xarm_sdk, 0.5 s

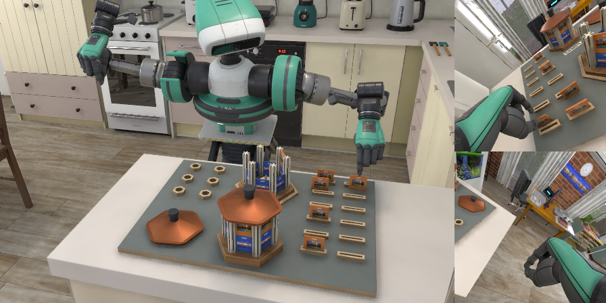R 399 -325 287, 0 0 -100, 99 -12 0, 0, tips 13 41 123, 19 51 125, 6 44 68, -10 41 60, -21 40 55. L 424 464 87, 9 1 -100, -99 -6 -9, 4, tips 15 -33 125, 16 -61 126, 6 -43 74, -10 -40 66, -22 -39 59. Base. Camera 1543 412 718, -85 -25 -47, -27 96 -3
right.set_servo_cartesian([398.8, -325.2, 287.1, -180.0, 0.1, 83.1])
right.set_gripper_position(0)
right.move_thumb(12.8, 41.0, 123.5)
right.move_index(19.1, 51.1, 125.5)
right.move_middle(6.2, 43.8, 68.4)
right.move_ring(-9.6, 40.8, 60.4)
right.move_little(-21.3, 40.2, 54.7)
left.set_servo_cartesian([423.6, 463.7, 87.3, -174.7, 0.1, -86.8])
left.set_gripper_position(36)
left.move_thumb(14.7, -33.1, 124.5)
left.move_index(15.6, -61.2, 125.8)
left.move_middle(6.5, -43.2, 73.7)
left.move_ring(-9.5, -39.9, 66.0)
left.move_little(-21.5, -39.0, 59.4)
base.move(0.0, 0.0, 0.0)

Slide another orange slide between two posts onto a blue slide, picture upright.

right.set_servo_cartesian([398.9, -325.2, 287.0, -180.0, 0.1, 83.1])
right.move_thumb(13.9, 43.5, 122.7)
right.move_index(19.1, 48.3, 124.5)
right.move_middle(6.1, 43.8, 68.1)
right.move_ring(-9.7, 40.9, 60.3)
right.move_little(-21.1, 40.2, 54.6)
left.set_servo_cartesian([424.1, 464.7, 69.0, -174.1, 0.1, -86.8])
left.set_gripper_position(0)
left.move_thumb(14.7, -39.1, 124.5)
left.move_index(15.6, -55.2, 125.8)
left.move_middle(6.5, -43.2, 73.9)
left.move_ring(-9.5, -39.9, 66.1)
left.move_little(-21.3, -39.0, 59.0)
